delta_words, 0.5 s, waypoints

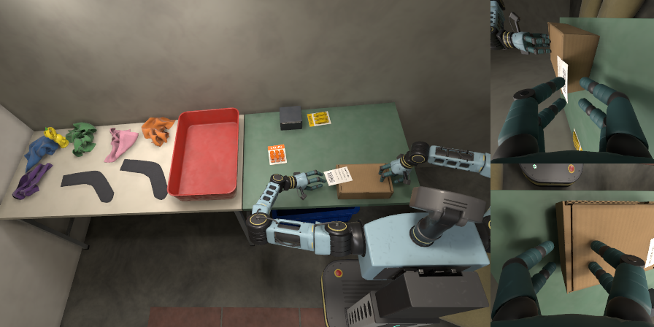R 472 1311 647, -28 96 2, -96 -28 4, 52, tips 18 -34 131, 19 34 131, -19 34 131, -19 -34 131. L 165 1307 654, 92 34 19, -33 94 -7, 20, tips 19 18 131, 19 -18 131, -19 -18 131, -19 18 131. Base. Camera 1390, -13 85 51, 99 15 0

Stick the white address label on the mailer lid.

R left 1 down 3 tipaway 0 open 1t500500500i500500501m500502501r500499500 L right 26 away 6 tipaway 0 open 1t500500500i500500500m500499501r500500501 B500500500
